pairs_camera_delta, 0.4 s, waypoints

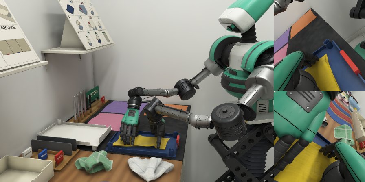R -15 223 1286, -1 97 24, -21 24 -95, 96, tips 16 -13 123, 21 105 125, 4 104 125, -13 102 123, -29 99 105. L 107 228 1263, 1 96 27, -22 26 -94, 96, tips 15 10 124, 21 -105 124, 4 -104 125, -12 -102 123, -28 -100 105. Base. Camera 556, 0 -97 -25

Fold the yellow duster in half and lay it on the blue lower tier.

R: position x=+0 y=+6 z=+2 rotation rx=+0.8 ry=+0.1 rz=-0.6 thumb thumb_x=-1 thumb_y=+0 thumb_z=+0 index index_x=+0 index_y=+9 index_z=-4 middle middle_x=+0 middle_y=+12 middle_z=-2 ring ring_x=+0 ring_y=+5 ring_z=-2 little little_x=+2 little_y=+6 little_z=-3 | L: position x=+0 y=+5 z=+0 rotation rx=-0.2 ry=+0.1 rz=-0.3 thumb thumb_x=+0 thumb_y=+3 thumb_z=-1 index index_x=+0 index_y=-1 index_z=+0 middle middle_x=+1 middle_y=-9 middle_z=-1 ring ring_x=-1 ring_y=-5 ring_z=-1 little little_x=+0 little_y=-5 little_z=-3 | base forward=+0 left=+0 turn_left=+0.0
